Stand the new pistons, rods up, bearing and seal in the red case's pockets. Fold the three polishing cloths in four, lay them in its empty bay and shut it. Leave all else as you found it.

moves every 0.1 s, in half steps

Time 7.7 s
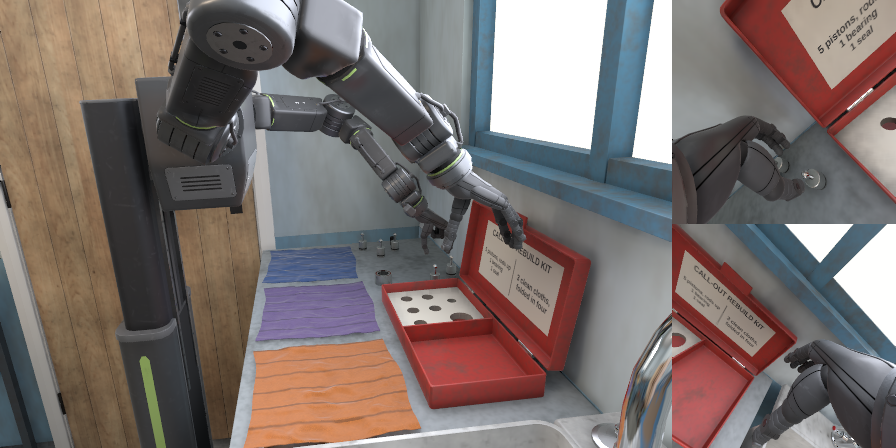C516 R554557412500600500600500510080t513490603i518589604m503590605r489590602l476588586e482479362 L564602528500600500400500491040t513486604i520433605m505434605r492466556l482467550e501515574

L492540506t500498500i500501500m500501500r500500499l500501500e504524492
L492544506t500503500i500501500m500501500r500500501e503526490
L494544504m500499501r500500501l500500501e503526490
L496540502
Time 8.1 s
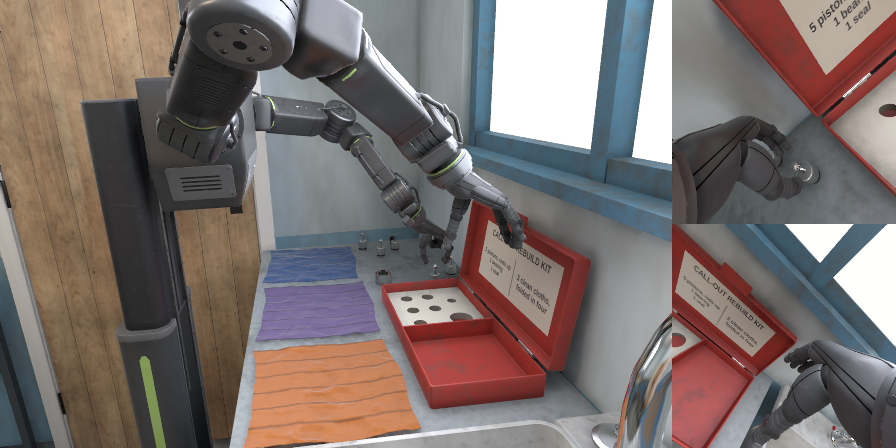C516 R554557412500600500600500510080t513490603i518589604m503590605r489590602l476588586e482479362 L563610529500600500400500491037t513485604i520435605m505435605r492467556l482467550e501519573

L496540502
L498538502
L498538500
L498534500
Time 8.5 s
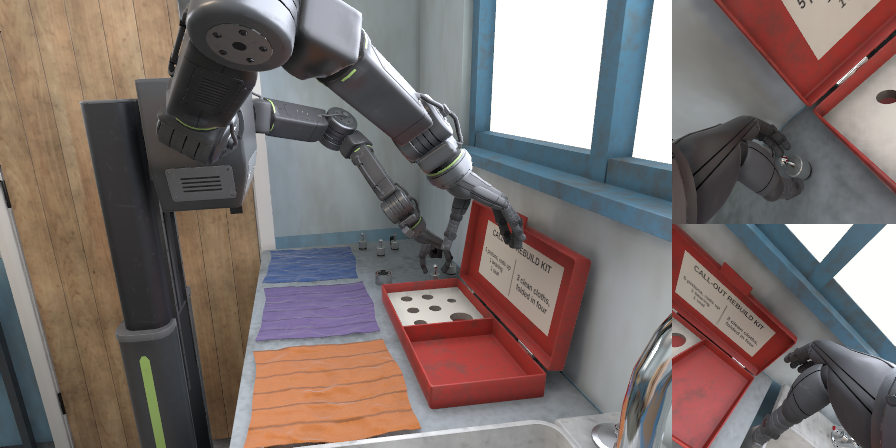C516 R554556412500600500600500510080t513490603i518589604m503590605r489590602l476588586e482479362 L563617529500600500400500491038t513486604i520435605m505435606r492467556l482467550e501524571

L498528500
hold
hold
hold
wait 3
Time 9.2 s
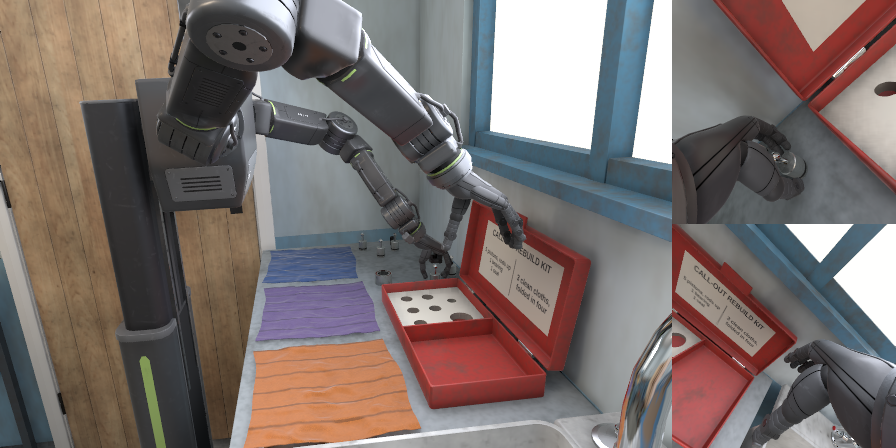C516 R554557412500600500600500510080t513490603i518589604m503590605r489590602l476588586e482479362 L563620529500600500400500491038t513486604i520435605m505435606r492467556l482467550e501527570

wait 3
Lt500495500i500505500m500506500
hold
Lt500495501i500505500m500506500
Lt500496500i500506500m500506500
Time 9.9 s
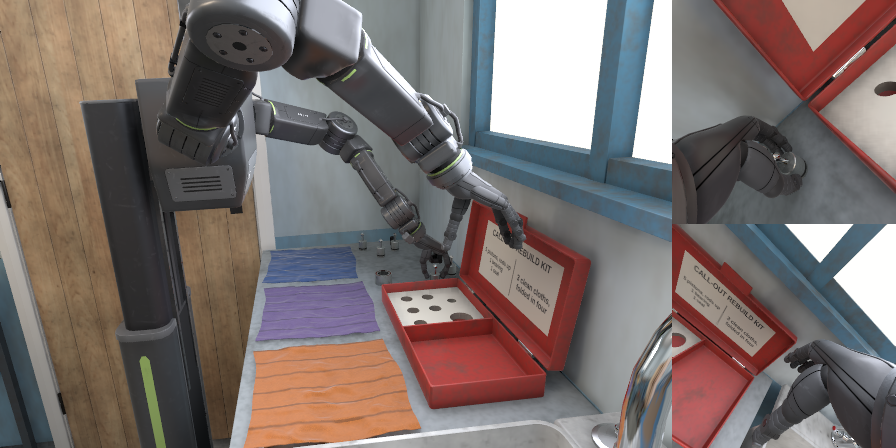C516 R554557412500600500600500510080t513490603i518589604m503590605r489590602l476588586e482479362 L563620529500600500400500491027t513481605i520441605m505442606r492467556l482467550e501527570

Lt500496500i500506500m500506500
Lt500495500i500506500m500506500
Lt499500500m500500499
Lt500493498i500503499m500504498r500500499l500500499
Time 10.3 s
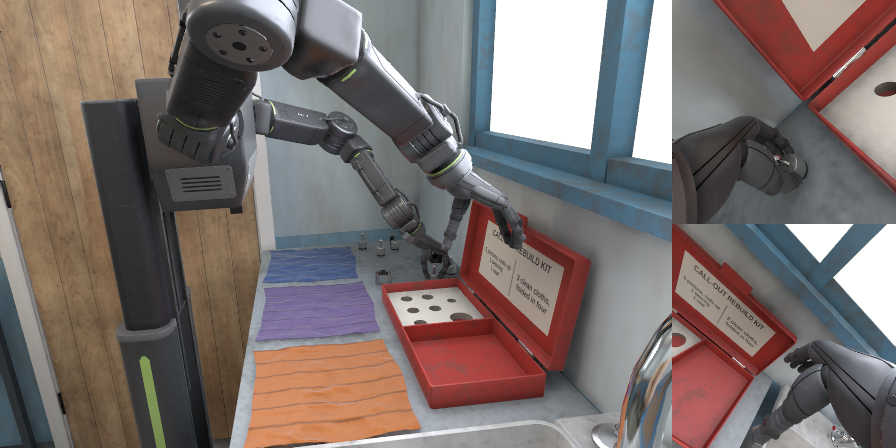C516 R554556412500600500600500510080t513490603i518589604m503590605r489590602l476588586e482479362 L563620529500600500400500491023t513481605i520446606m505445606r492467556l482467550e501527570

Lt501485496i499505498m500507497r500500498l500500498
Lr500500497l501500498
Li499505498l501500498
Li499506498r500500498l501500498
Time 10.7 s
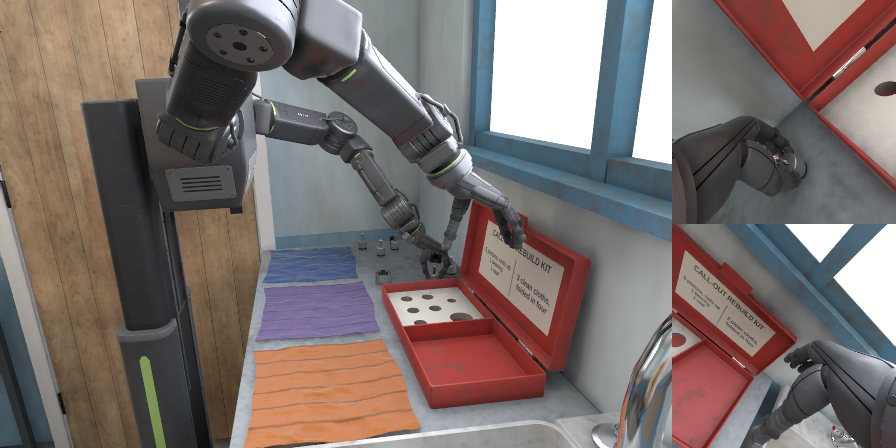C516 R554557412500600500600500510080t513490603i518589604m503590605r489590602l476588586e482479362 L563620529500600500400500491020t513479604i520446605m505445605r492467553l482467548e501527570

Lr500500498
Lt502486496r500500498l500500498
Lm500507497r500500498
Lr500500498l500500498
Lt501486496i499507498m499508497r500500498
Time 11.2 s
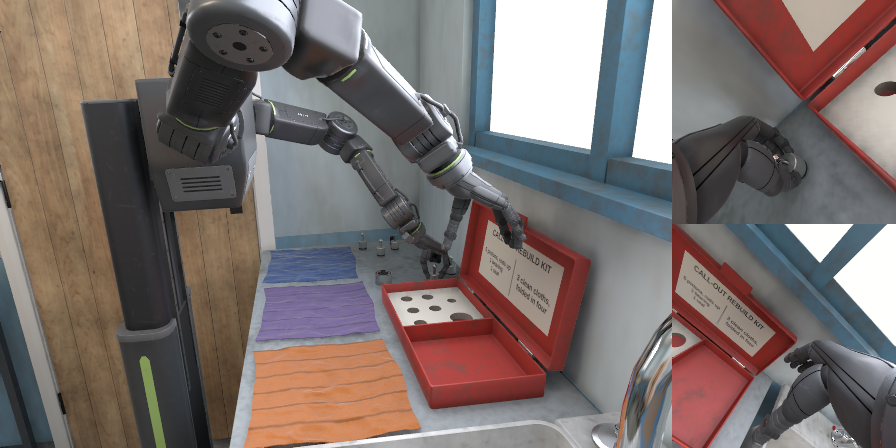C516 R554557412500600500600500510080t513490603i518589604m503590605r489590602l476588586e482479362 L563620529500600500400500491020t513479604i520446605m506446605r492467550l482467545e501527570

Lt501485496r500499498l500499498
hold
Lt501484496m500508497
Li499508498r500499499l500499499
Lt501484495
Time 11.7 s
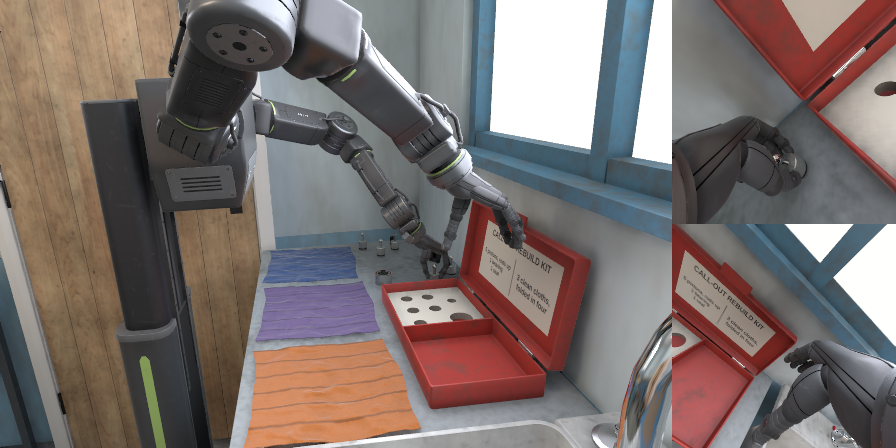C516 R554557412500600500600500510080t513490603i518589604m503590605r489590602l476588586e482479362 L563620529500600500400500491020t513478604i520446605m505446605r492465548l482465543e501527570

Lt501483495
L498490500r499499499
L498480500i498509497m500509497
L498462502t502483495r500499500e500474508
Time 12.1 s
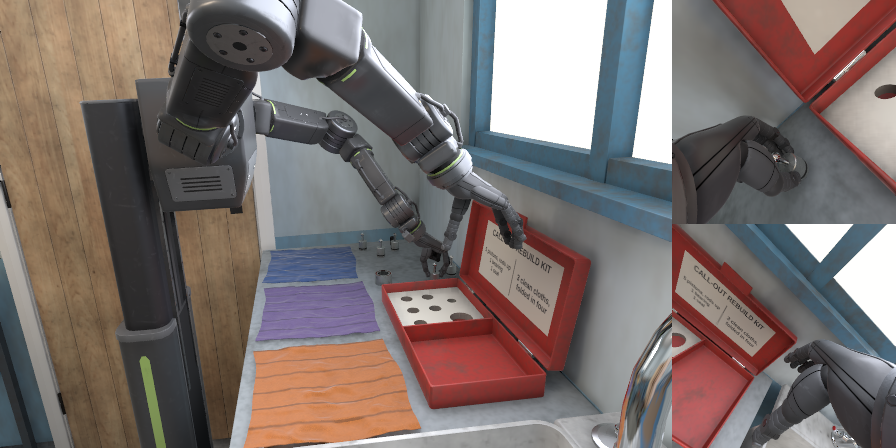C516 R554557412500600500600500510080t513490603i518589604m503590605r489590602l476588586e482479362 L563618529500600500400500491020t513478604i520446605m505446606r491465547l482465543e501526571

L498448502e501462512
L496438500e499458514
L496434496e499456514
L493436482e500462508
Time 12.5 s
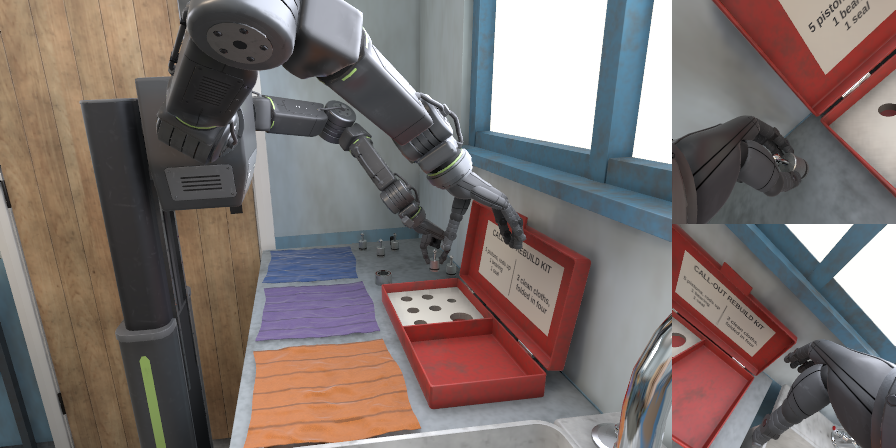C516 R554557412500600500600500510080t513490603i518589604m503590605r489590602l476588586e482479362 L563608529500600500400500490020t513478604i520446605m505446606r492464547l482465543e501520573

L486446467e506472498
L479464441e517484479
L472482419e522498469
L467494404e531510450
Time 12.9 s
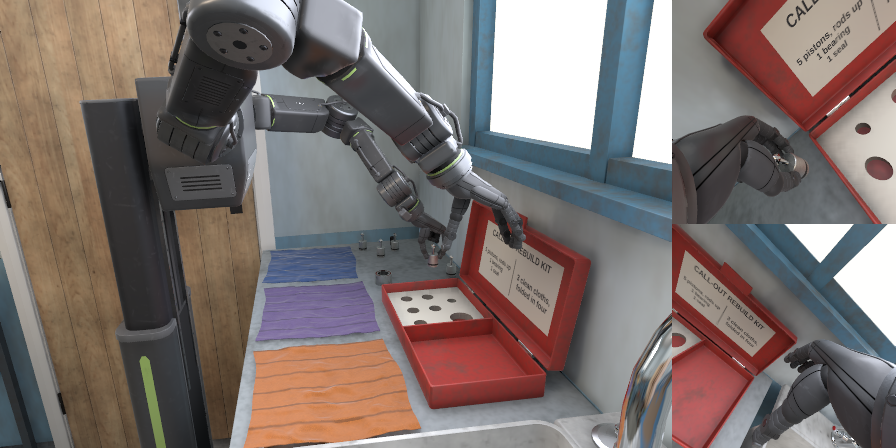C516 R554557412500600500600500510080t513490603i518589604m503590605r489590602l476588586e483479362 L560602518500600500400500491020t513478604i520446605m505446606r492464547l482465543e503516571

L463498398e531514446
L463498396e533514438
L463498396e531516436
L463498396498500498500e530518428
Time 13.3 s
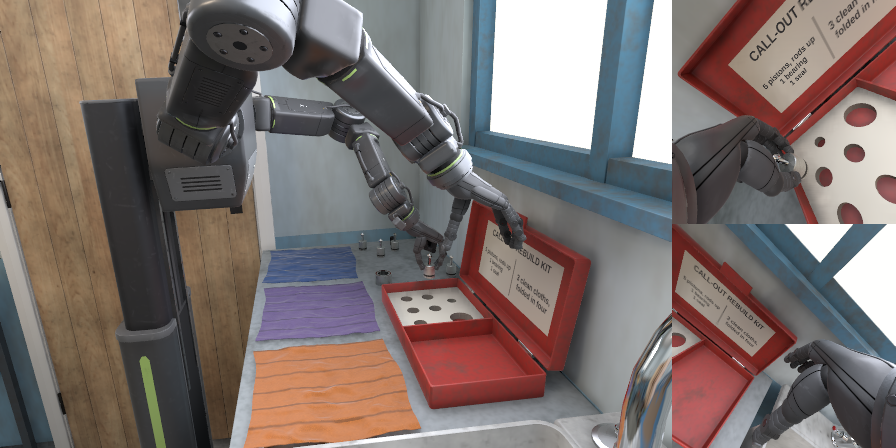C516 R554557412500600500600500510080t513490603i518589604m503590605r489590602l476588586e482479362 L554602501500600500400500490020t513478604i520446605m505446606r492464547l482465543e508518562

L462498394
L463500396
L463498396
L463498402e518518419
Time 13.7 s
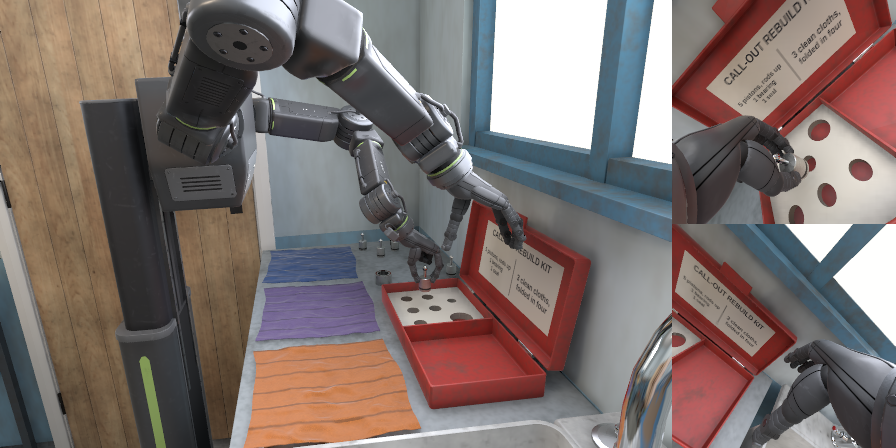C516 R554557412500600500600500510080t513490603i518589604m503590605r489590602l476588586e482479362 L547602483500600500400500490020t513478604i520446605m505446606r492464547l482465543e512522549

L467500410
L474512427
L479524447
L486538471
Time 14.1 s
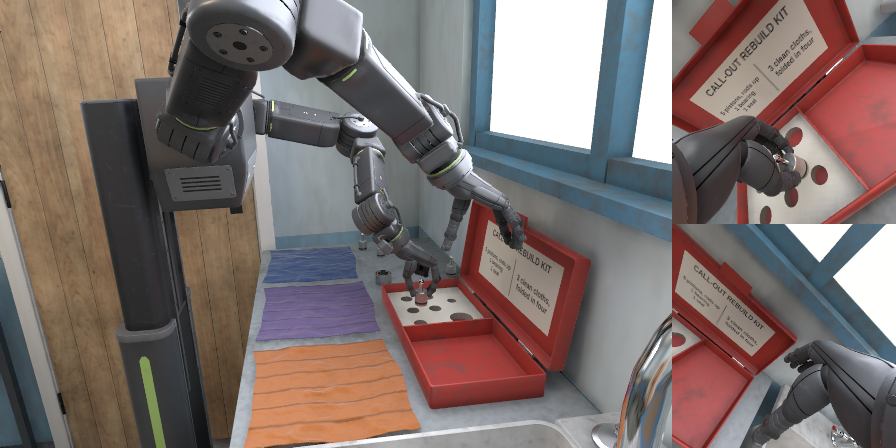C516 R554557412500600500600500510080t513490603i518589604m503590605r489590602l476588586e482479362 L543604471500600500400500490020t513478604i520446605m505446606r492464547l482465543e513526537

L491544486
L496542498
L498534500
L498520502
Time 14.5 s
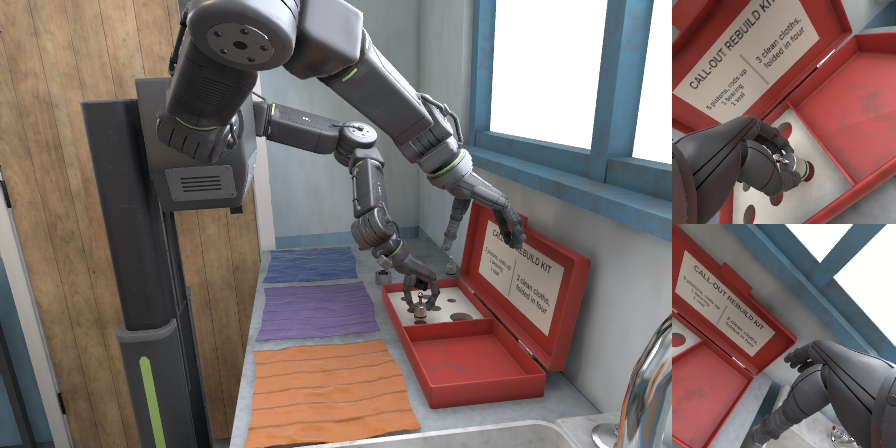C516 R554557412500600500600500510080t513490603i518589604m503590605r489590602l476588586e483479362 L543612469500600500400500490020t513478604i520446605m505446606r492464547l482465543e512531534

hold
L498502502
hold
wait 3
L498502502
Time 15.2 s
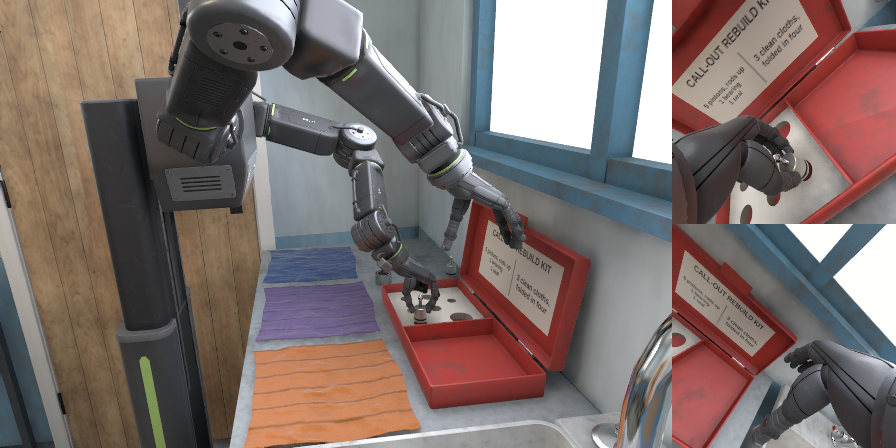C516 R554557412500600500600500510080t513490603i518589604m503590605r489590602l476588586e482479362 L543613469500600499400500490020t513478604i520446605m505446606r492464547l482465543e512532534

L498506500e502498492
L498510500
L498510502
L498510502
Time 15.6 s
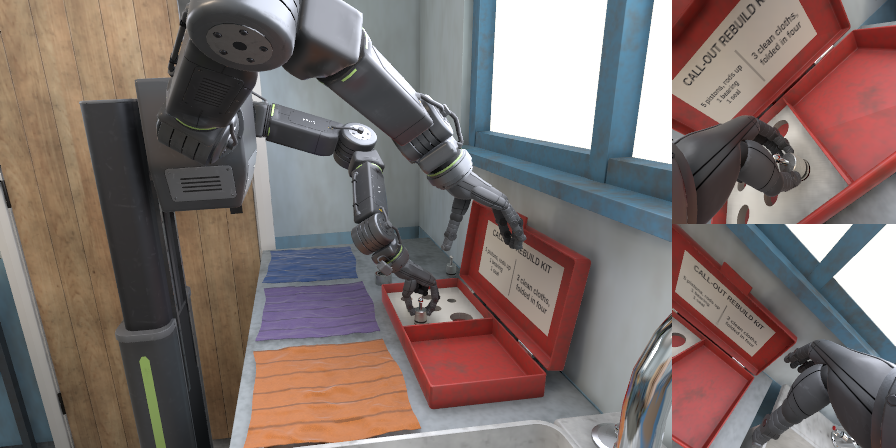C516 R554557412500600500600500510080t513490603i518589604m503590605r489590602l476588586e482479362 L543614469500600499400500490020t513478604i520446605m505446606r492464547l482465543e512533533

L498512502
L498512502
L498512502
L498512502
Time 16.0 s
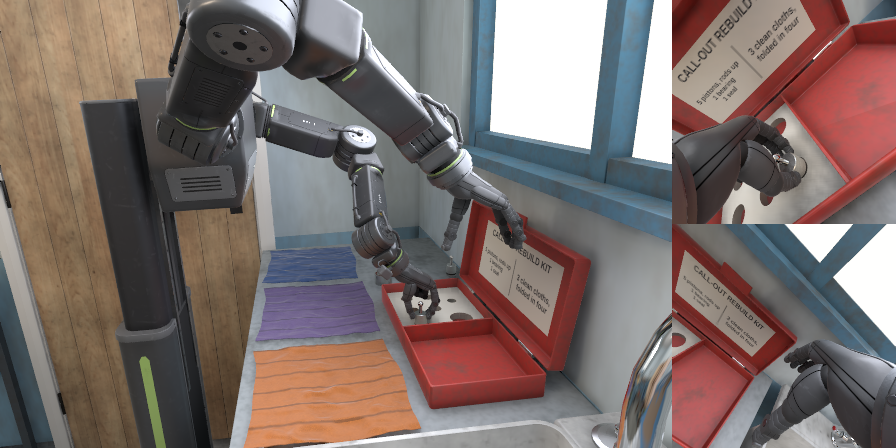C516 R554557412500600500600500510080t513490603i518589604m503590605r489590602l476588586e482479362 L543617469500600499400500490020t513478604i520446605m505446606r492464547l482465543e511534532

L498512500
hold
hold
hold
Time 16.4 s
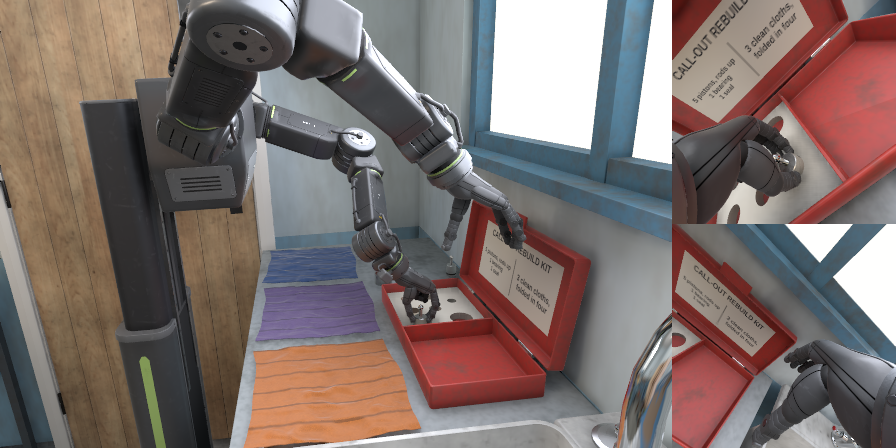C516 R554557412500600500600500510080t513490603i518589604m503590605r489590602l476588586e482479362 L543618469500600499400500490020t513478604i520446605m505446606r492464547l482465543e511535532

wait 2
Lt500491498i499504499m500504498
Lt501500500i500501500m500501500
Lt500501500i500499500m500499500
Lt500501500i500498500m500498500
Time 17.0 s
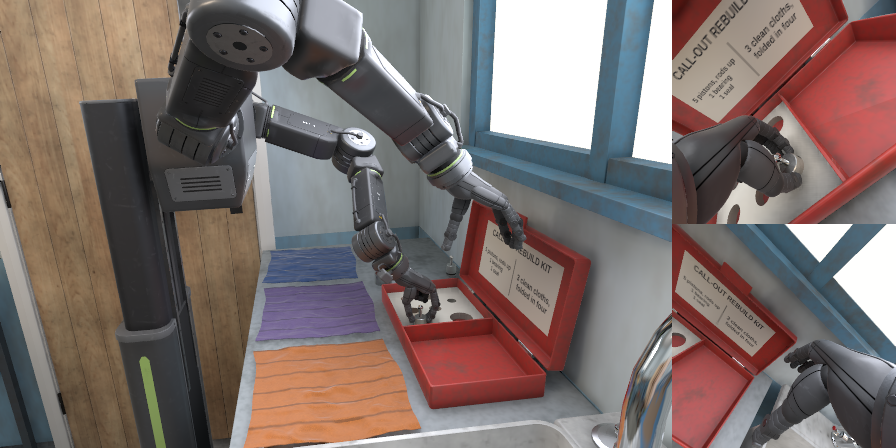C516 R554557412500600500600500510080t513490603i518589604m503590605r489590602l476588586e482479362 L543618469500600499400500490023t513480605i520445606m505445606r492464547l482465543e511535532

Lt500501500i500498500m500498500
Lt500502500i500497500m500497500
Lt500506500i500494500m500493500r500500501l500501503
Lt500504500i500494500r500502505
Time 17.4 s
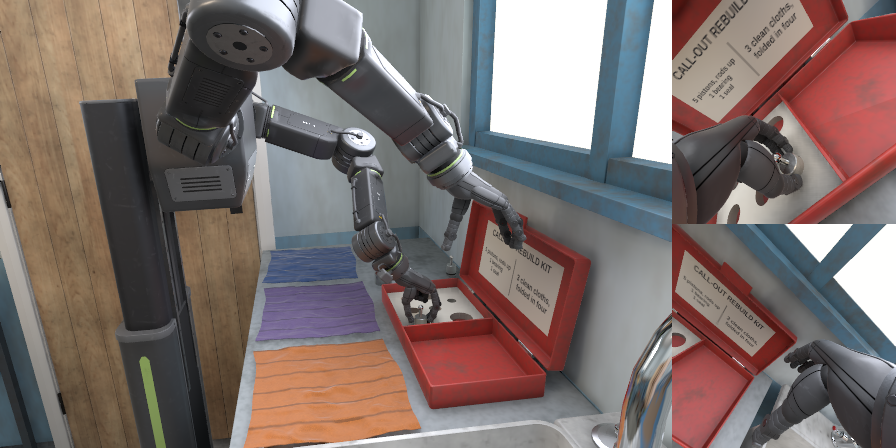C516 R554557412500600500600500510080t513490603i518589604m503590605r489590602l476588586e482479362 L543618469500600499400500490029t513483605i520441605m505441606r492464547l482465543e511535532

Lr500501504l500501505
hold
Lr500500502
Ll500500501
Lr500500502l500500501
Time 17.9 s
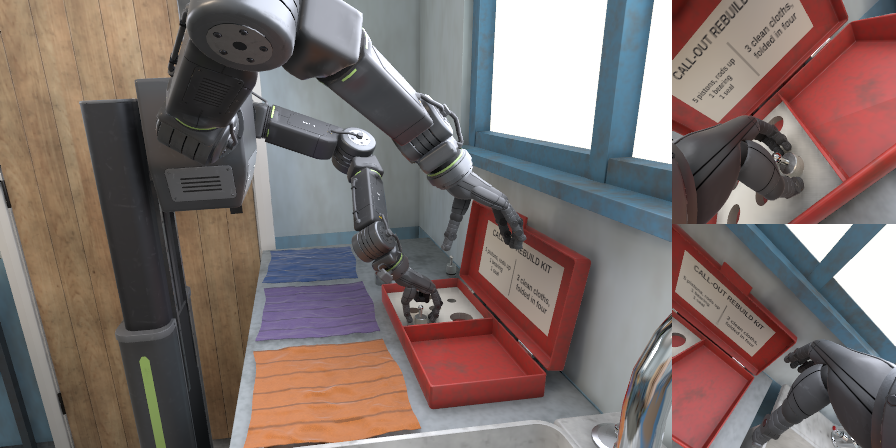C516 R554557412500600500600500510080t513490603i518589604m503590605r489590602l476588586e482479362 L543618469500600499400500490036t513485605i520437606m505437606r492466553l481467548e511535532

hold
Lr500501502l501501502
Lr500501502
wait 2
L498488502
L498476502
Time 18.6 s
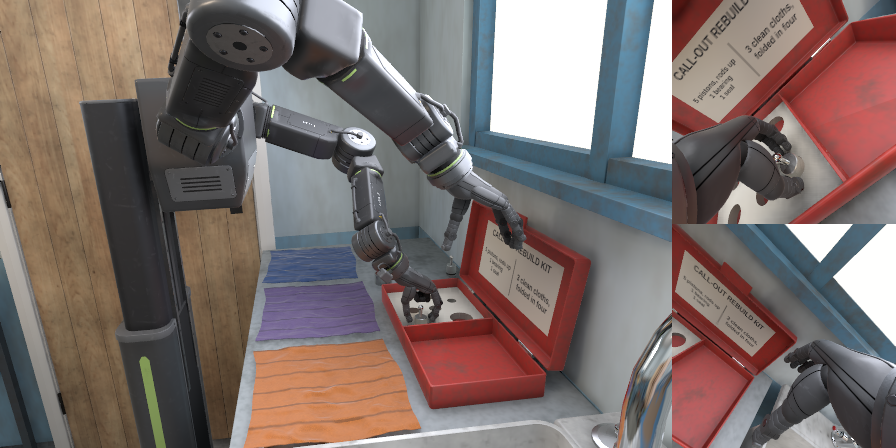C516 R554557412500600500600500510080t513490603i518589604m503590605r489590602l476588586e482479362 L543618469500600499400500490036t513485605i520437606m505437606r492466555l482468550e511535532

L498460502
L498446502
L500438506502500500500e511458513
L503436516e511454517
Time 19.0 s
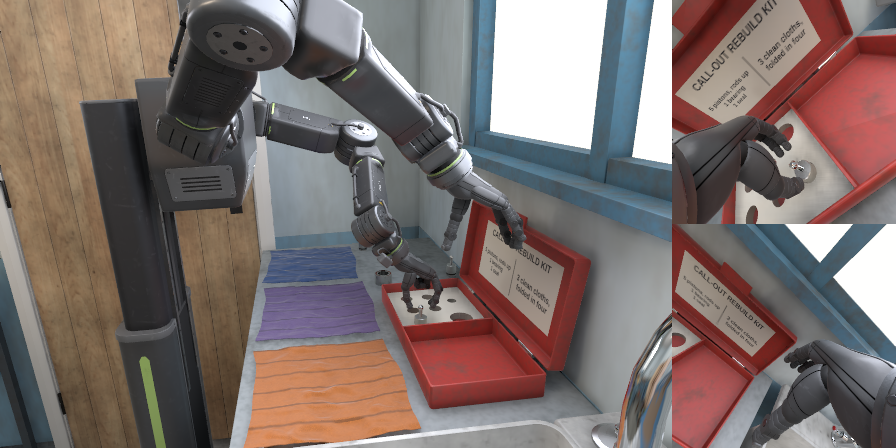C516 R554557412500600500600500510080t513490603i518589604m503590605r489590602l476588586e482479362 L543609470501600500400501490036t513485605i520437605m505437606r492466555l482468550e512530534

L510448536e508456532
L517464559500498498500
L524478583500500496500
L529486599500500494500
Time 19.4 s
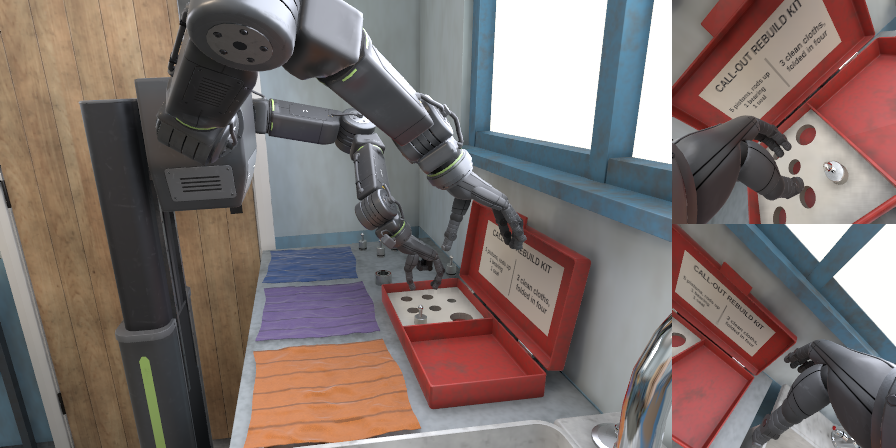C516 R554557412500600500600500510080t513490603i518589604m503590605r489590602l476588586e483479362 L547603480502600500401502490036t513485605i520437605m505437606r492466555l482468550e513524542

L532490606502500494500e482476583
L532492608502500494500e478476581
L532492608502500494500e476476575
L534492608502500494500e472480574
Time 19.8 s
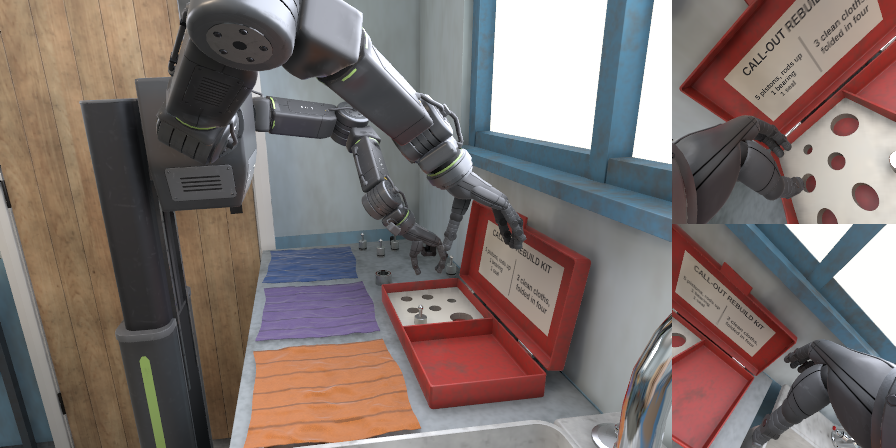C516 R554557412500600500600500510080t513490603i518589604m503590605r489590602l476588586e482479362 L553602498506600501401506490036t513485605i520437605m505437606r492466555l482468550e510520557

L532494608500500494500e470480570
L532494608500500494500e467484566
L532494608502500494500e467484560
L534492606502498494500e463486560
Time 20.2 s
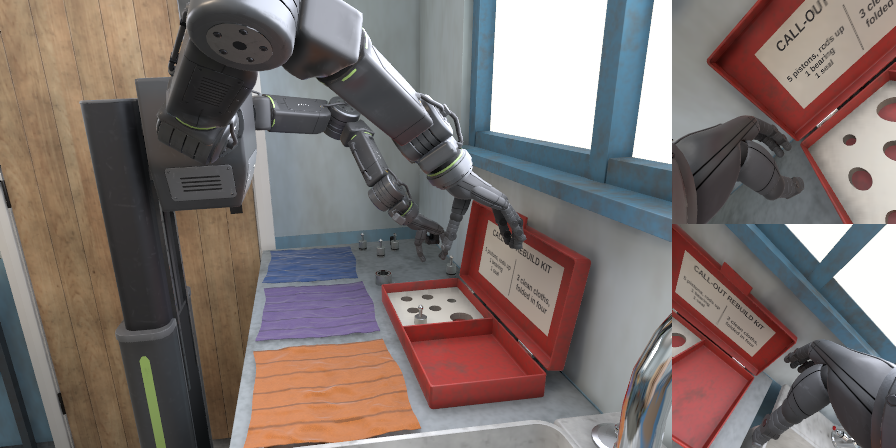C516 R554556412500600500600500510080t513490603i518589604m503590605r489590602l476588586e482479362 L559601516509600501401509490036t513485605i520437605m505437606r492466555l482468550e504517569

L533496598502500494500
L535502588500500494500e464510546
L534508576500500494500e474516531
L536514568e481522519
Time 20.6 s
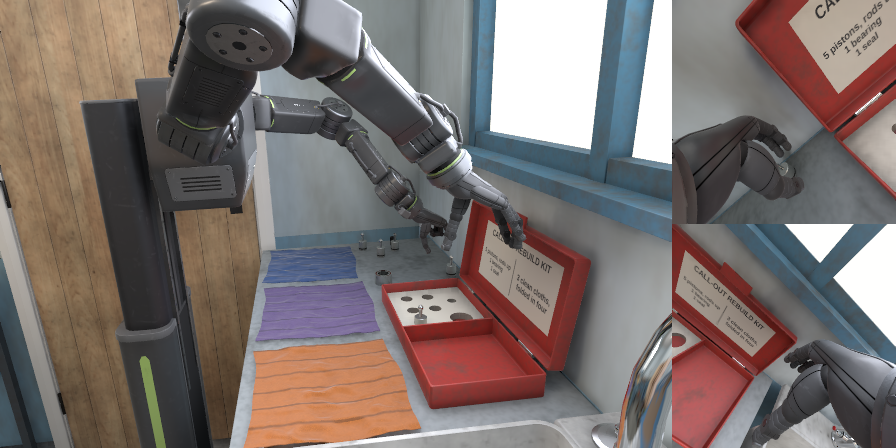C516 R554556412500600500600500510080t513490603i518589604m503590605r489590602l476588586e482479362 L566601531512599501401512490036t513485605i520437605m505437606r492466555l482468550e499517577

L537518558502500496500e494516504
L539522552502500496500
L539524548
L536522544500498496500
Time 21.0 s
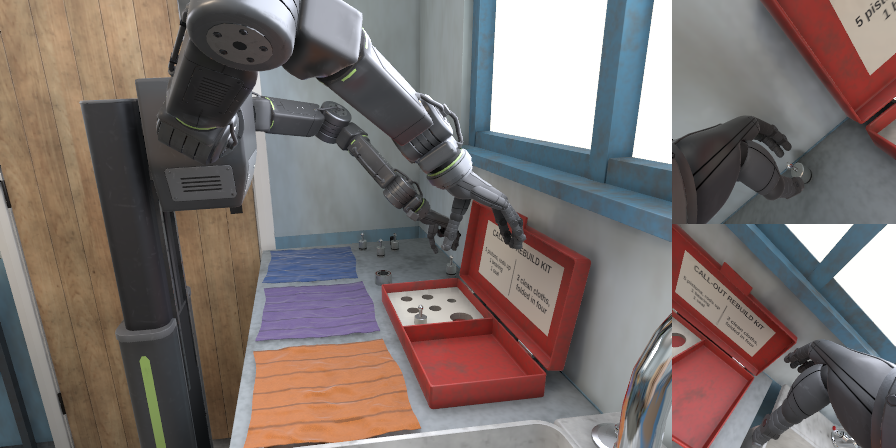C516 R554557412500600500600500510080t513490603i518589604m503590605r489590602l476588586e482479362 L572605539513599502401514491036t513485605i520437605m505437606r492466555l482468550e498520577

L528518537500498496500
L519514527500500496500
L511506515
hold
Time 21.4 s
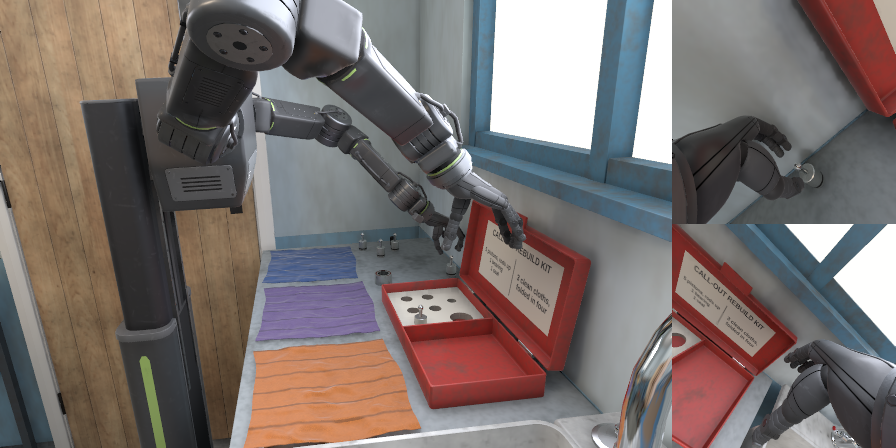C516 R554556412500600500600500510080t513490603i518589604m503590605r489590602l476588586e482479362 L577608544515599501402515490036t513485605i520437605m505437606r492466555l482468550e498522577

hold
hold
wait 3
L500506500500500498500
L502516500500500496500
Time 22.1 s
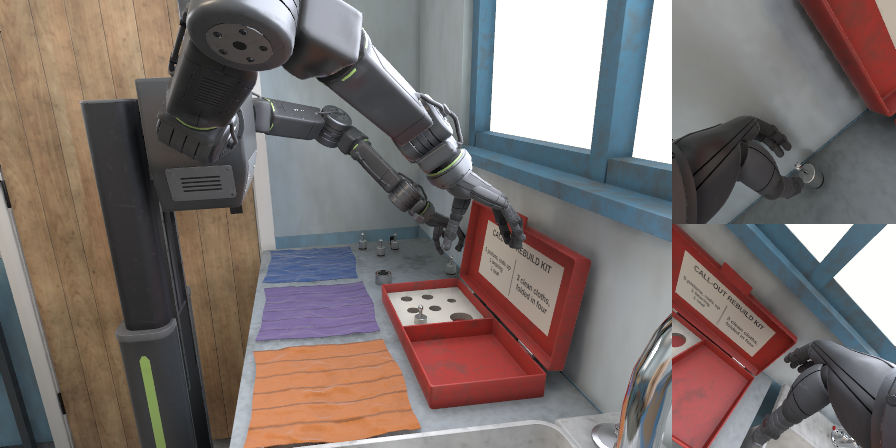C516 R554556412500600500600500510080t513490603i518589604m503590605r489590602l476588586e482479362 L577608544516599502402516490036t513485605i520437605m505437606r492466555l482468550e498523577

L502526500502500492500
L504530500501500490500
L502534502
L500534500
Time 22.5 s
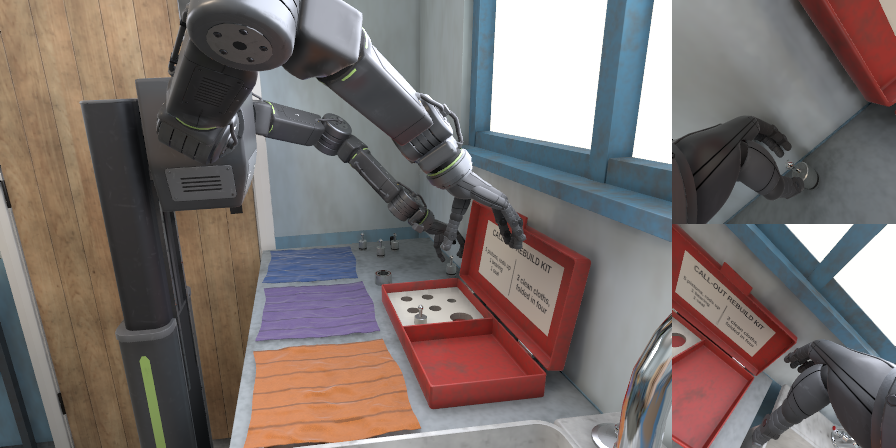C516 R554556412500600500600500510080t513490603i518589604m503590605r489590602l476588586e482479362 L578614544520598502403520490036t513485605i520437605m505437606r492466555l482468550e497528575

L498534502
L498530500e507522482
L498528500
L498522500
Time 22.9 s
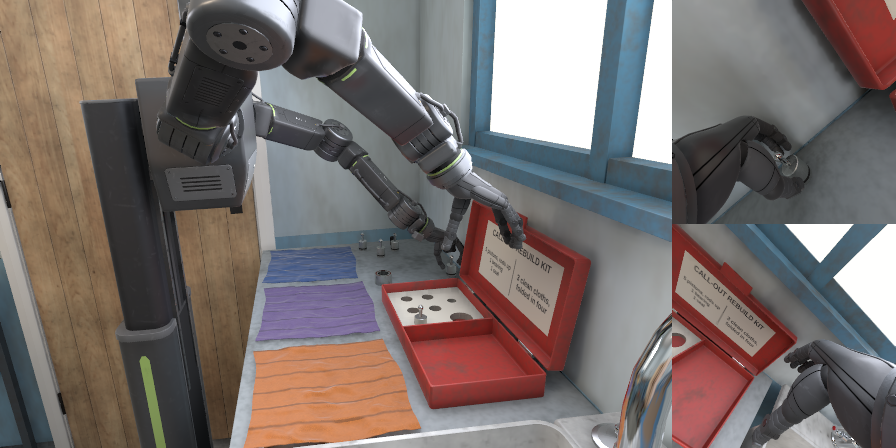C516 R554556412500600500600500510080t513490603i518589604m503590605r489590602l476588586e482479362 L578619544520598502403520490036t513485605i520437605m505437606r492466555l482468550e497532573

L496514500
L498506500
hold
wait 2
Lt499495500i500506500m500506500
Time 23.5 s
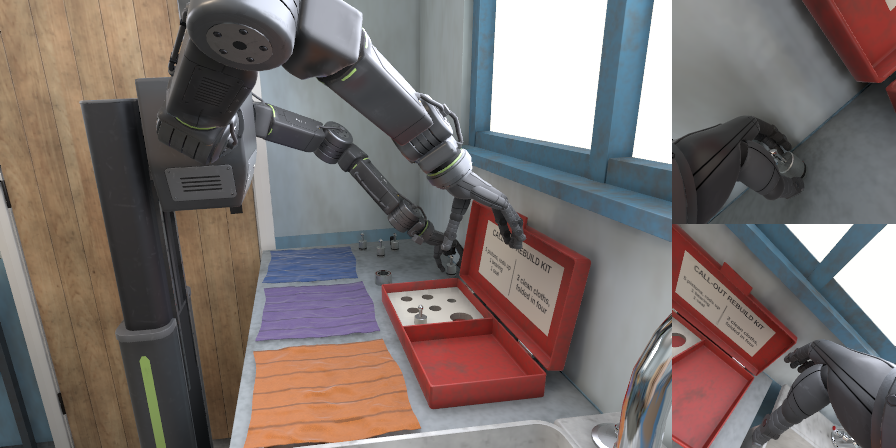C516 R554556412500600500600500510080t513490603i518589604m503590605r489590602l476588586e482479362 L578621544520598502403521490036t513485605i520437605m505437606r492466555l482468550e498534572

hold
Lt500495500i500506500m500506500
Lt500495500i500506500m500506500
Lt500495500i500506500m500506500
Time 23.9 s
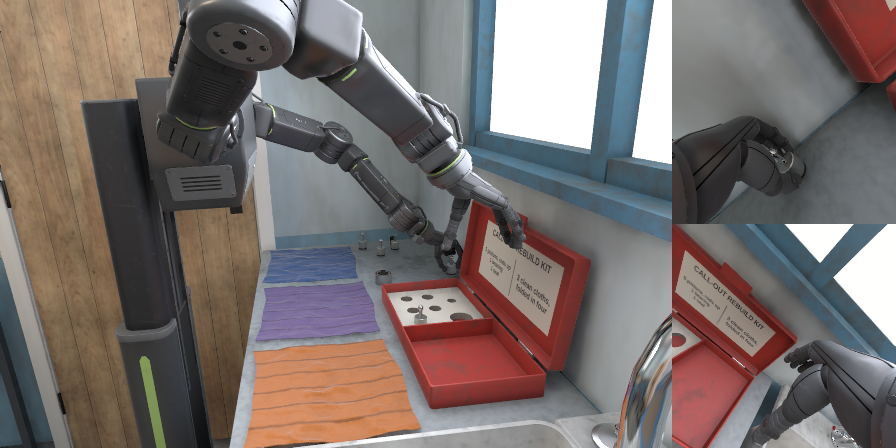C516 R554557412500600500600500510080t513490603i518589604m503590605r489590602l476588586e482479362 L578621544520598502403521490023t513480605i520444606m505444606r492466555l482468550e498534572

Lt500500499m500501499
Lt501493498i499503499m500504498l500500499
Lt501485496i498506498m500507497r500500498l500500498
Lt502480494i498508497m500509496l501500498
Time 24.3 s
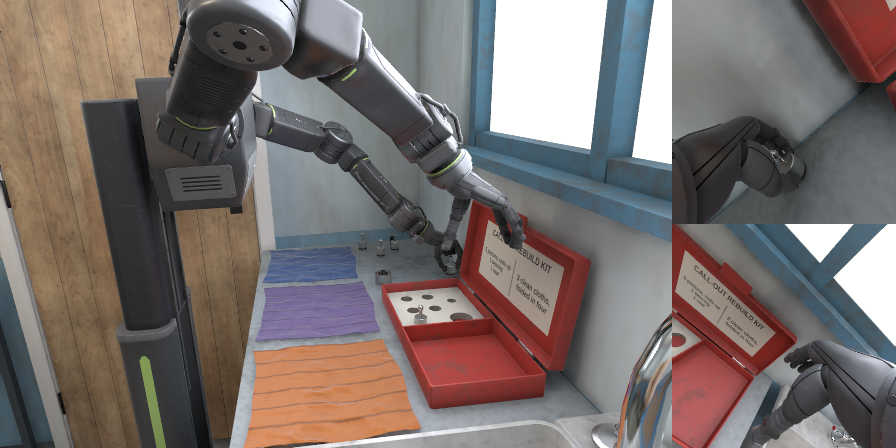C516 R554557412500600500600500510080t513490603i518589604m503590605r489590602l476588586e482479362 L578621544520598502403520490021t513479604i520446606m505446605r492466555l482468549e498534572

Lr500500497l501500498
Li499509497l501500498
Lm500509497r500500498l500500498
Lr500500498l500500498
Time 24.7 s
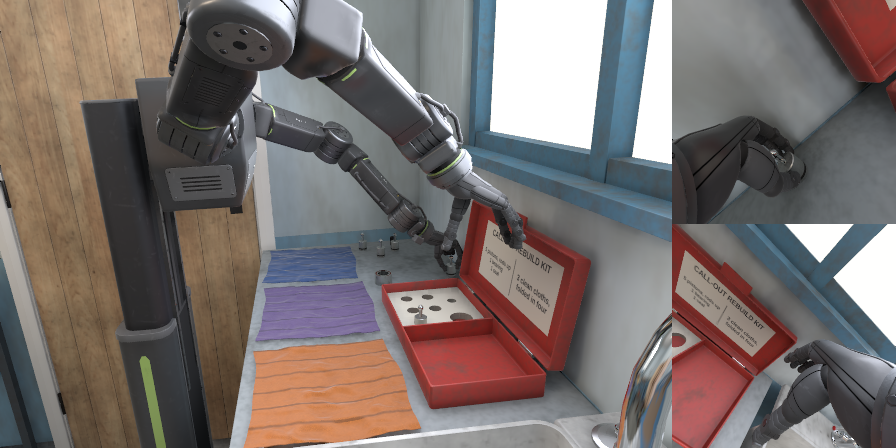C516 R554557412500600500600500510080t513490603i518589604m503590605r489590602l476588586e482479362 L578621544520598502403520490019t513478604i520446605m505446605r492467552l483467547e498534572

hold
Lt501482495r500500498l500500498
hold
Lr500499498l500499498
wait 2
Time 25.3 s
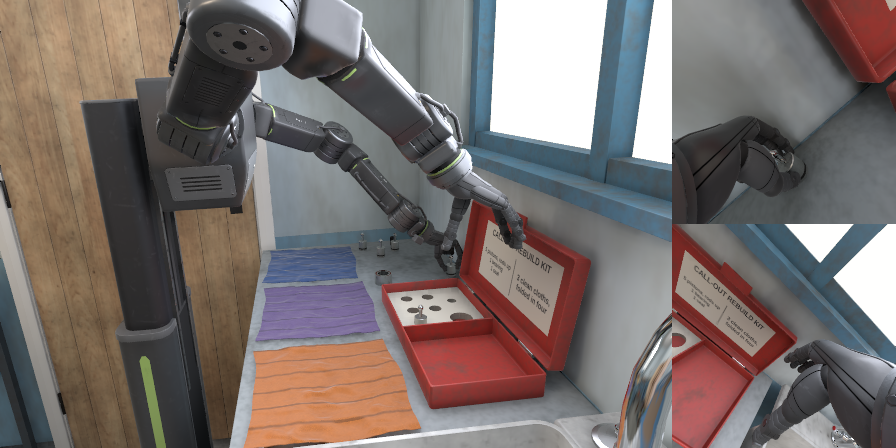C516 R554556412500600500600500510080t513490603i518589604m503590605r489590602l476588586e482479362 L578621544520598502403521490019t513478604i521446605m505446606r492466549l482467544e498534572

L496488500r499499499l500499499
L496474500
L496456500
L496442500
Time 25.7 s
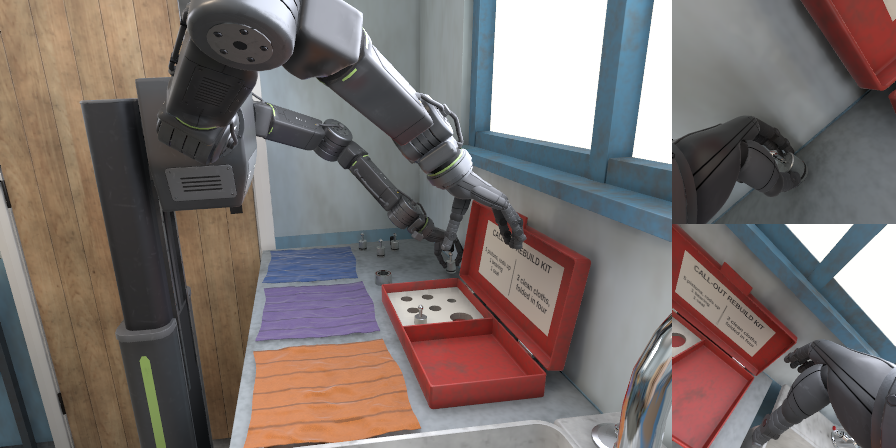C516 R554557412500600500600500510080t513490603i518589604m503590605r489590602l476588586e482479362 L578617544521598502403521490019t513478604i521447605m505446605r491465548l482466543e497531574

L492434500r500499499l500499500e495454524
L490430497500500498500e497450522
L483436483
L474448463
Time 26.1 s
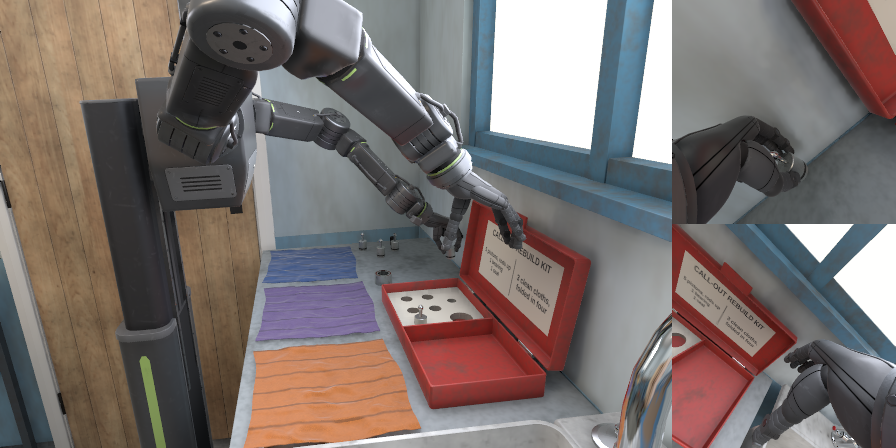C516 R554557412500600500600500510080t513490603i518589604m503590605r489590602l476588586e482479362 L576606543521598502403521490019t512478604i521447605m505446606r491464547l482465543e496523578

L461468438
L450484419
L443494403e517510477
L439498397e522512469
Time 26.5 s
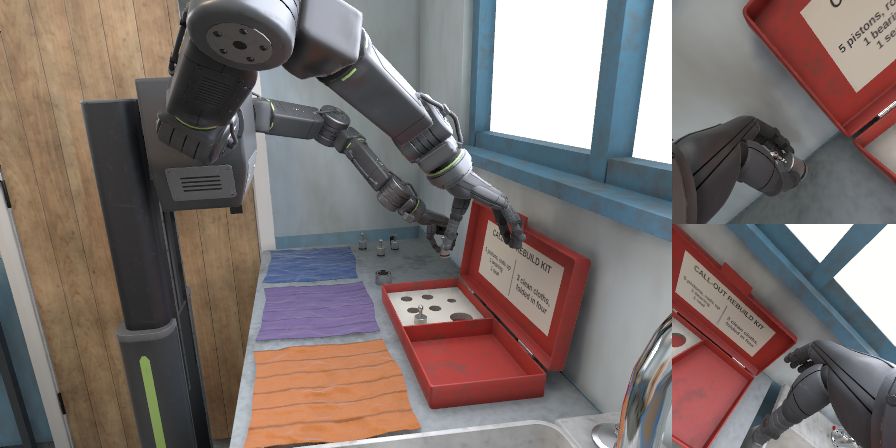C516 R554556412500600500600500510080t513490603i518589604m503590605r489590602l476588586e482479362 L569602531521598502403522490019t512478604i521447605m505446606r491464547l482465543e497523577

L436500395e526514463
L436500395e528520456
L436500395e527526450
L436500395e529526444
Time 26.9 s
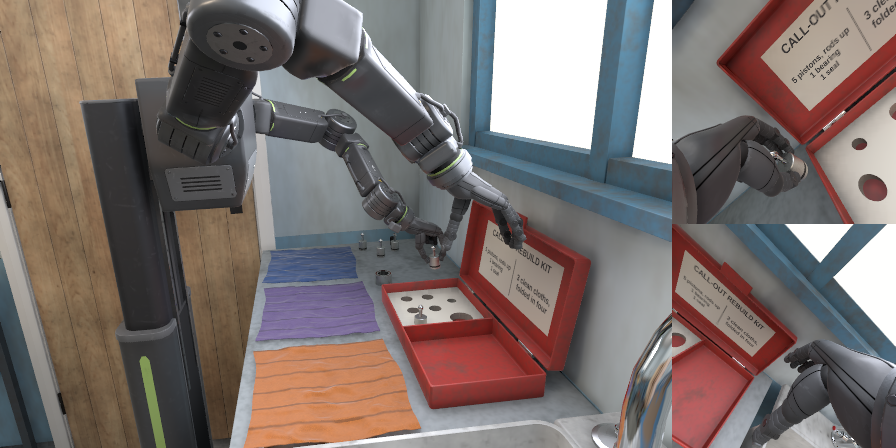C516 R554557412500600500600500510080t513490603i518589604m503590605r489590602l476588586e482479362 L558602513521598502403522490019t512478604i521447605m505446606r491464547l482465543e501526570

L436500395e529528438
L436500395e529530432
L439500401e524530431
L443504411e534504418
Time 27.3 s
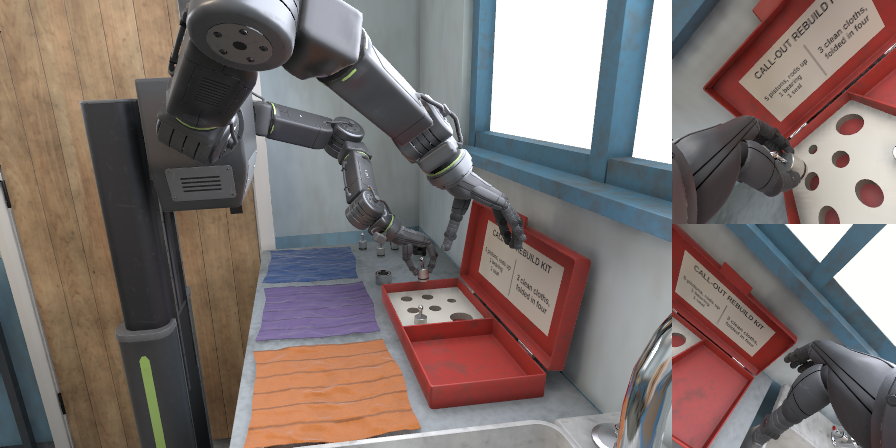C516 R554557412500600500600500510080t513490603i518589604m503590605r489590602l476588586e482479362 L548602495521598502403521490019t512478604i521447605m505446606r491464547l482465543e506531559

L456514430e534488420
L467526450e528486428
L480540471e513504449
L489546487e502520468
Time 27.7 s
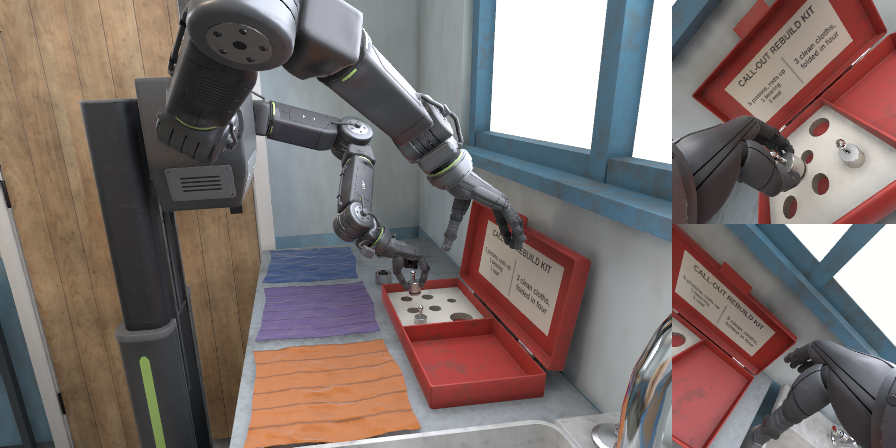C516 R554557412500600500600500510080t513490603i518589604m503590605r489590602l476588586e483479362 L542605485521598502403522490019t512478604i521447605m505446606r491464547l482465543e511530547

L494544498e497524482
L496536502t503482494
L498520502
hold
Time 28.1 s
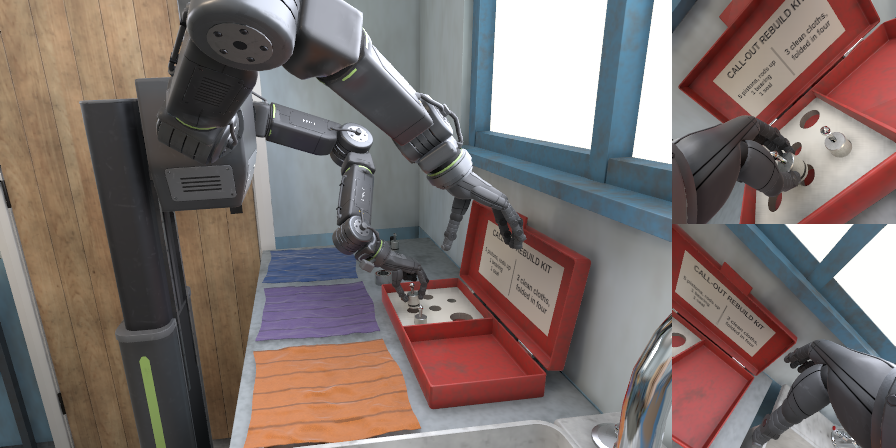C516 R554557412500600500600500510080t513490603i518589604m503590605r489590602l476588586e482479362 L541613484521598502403521490019t513478604i521446605m505446606r491464547l482465543e510534544

hold
hold
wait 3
L498502500
L498506500
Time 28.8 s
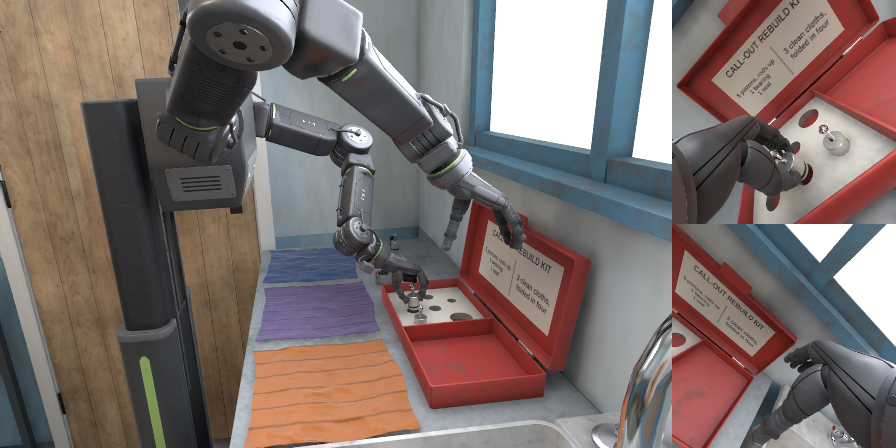C516 R554557412500600500600500510080t513490603i518589604m503590605r489590602l476588586e482479362 L541614484521598502403521490019t514478604i521446605m505446606r491464547l482465543e510534544

L496510500
L496512500t501482495e492518504
L498512502e488524507
L498514502e487526511
